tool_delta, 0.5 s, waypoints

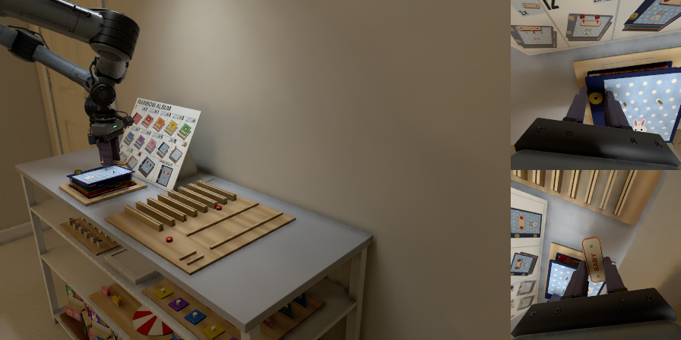R -460 405 1236, 0 100 0, -25 0 -97, 30. L -563 486 1447, 0 100 0, 45 0 -89, 33. Base. Camera 555, 0 34 94, 100 1 0

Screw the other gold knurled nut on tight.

R500500500500500500497 L499501501500500382500 B500500500
